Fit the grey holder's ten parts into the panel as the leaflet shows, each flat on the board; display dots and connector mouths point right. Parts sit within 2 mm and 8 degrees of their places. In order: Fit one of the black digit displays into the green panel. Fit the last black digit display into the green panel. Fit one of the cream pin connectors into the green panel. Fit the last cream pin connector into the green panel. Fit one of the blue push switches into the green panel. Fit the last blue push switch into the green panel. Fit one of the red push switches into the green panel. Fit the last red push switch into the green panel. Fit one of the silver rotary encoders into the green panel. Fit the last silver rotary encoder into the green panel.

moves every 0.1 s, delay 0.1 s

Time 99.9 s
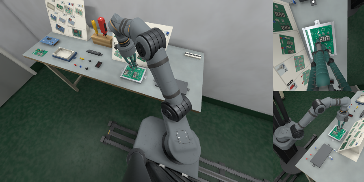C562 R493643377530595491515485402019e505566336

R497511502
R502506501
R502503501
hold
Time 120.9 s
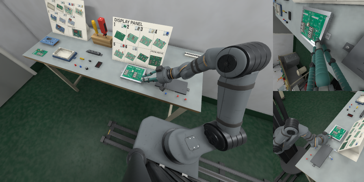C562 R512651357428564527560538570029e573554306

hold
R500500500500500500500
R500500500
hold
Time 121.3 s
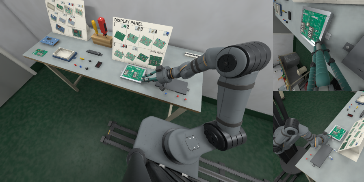C562 R512651357428564526560538570023e573554306

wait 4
R500499500
R500497500
R500493500
R500491500
R500490500
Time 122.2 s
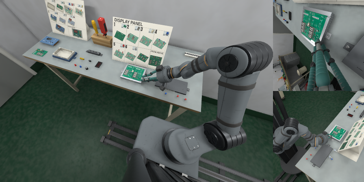C562 R512649357428564526560538570023e574552305

R500489500
R501489500496503499500
R501491500490508498500
R501492501483515497500
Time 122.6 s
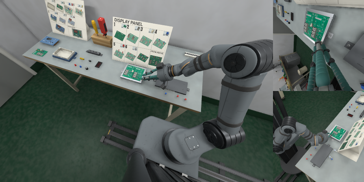C562 R512644357430566526563541566023e573548302

R501493501477520496500e487479500
R500493501475523495506e480479501
R498496501476525493500e476484498
R498496500477526493500e474490496
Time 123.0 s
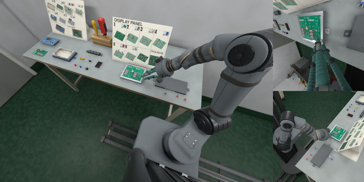C562 R513641357439576522578552534023e569542302

R499496501478529492500e470493496
R499498501478530491500e466495496
R498498501479533490500
R499498500480537489500e463499501
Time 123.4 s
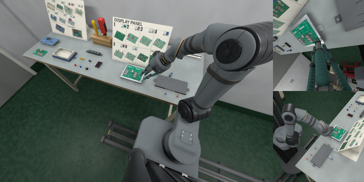C562 R512639357459590515586544474029e554538300

R500498500481539487500
R499499501483541486500
R499501501486540485500
R500502500489538485500
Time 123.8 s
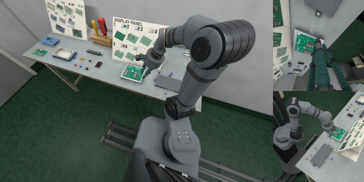C562 R512639357482598506559516421029e538539304

R500504500492531487500
R500506500496520491500
R500506500498511495500
R500504500
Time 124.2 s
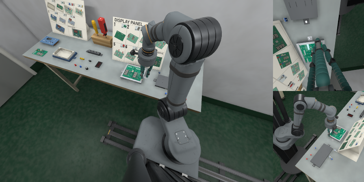C562 R512640357499600500524500403029e530540308

R500503500
hold
hold
hold
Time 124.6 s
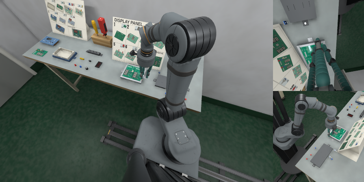C562 R512641357500600499523499403029e530541309

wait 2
R499503499500501500500
R498506499501503500500
R497511499501505500500
R498515499501506500500
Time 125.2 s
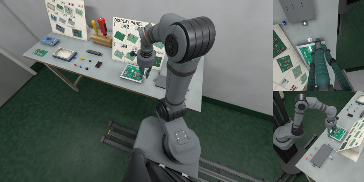C562 R511643357500600500520500402029e529541309

R499515500
R499511500
R500506500
R500503500
